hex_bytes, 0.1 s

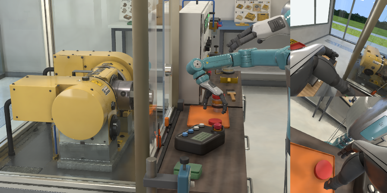R 320 667 1984, -1 100 0, 81 1 -59, 85, tips 15 -3 124, 21 96 126, 4 97 125. L 296 230 1292, -40 60 69, 85 -4 52, 96, tips 15 12 123, 21 -106 124, 4 -106 125. Base. Camera 750, 0 29 96, 100 1 0

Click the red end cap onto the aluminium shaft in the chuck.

81C8068328008008001C7800800800800800800800800800800800800800800800000800800800800800800800800800800800800
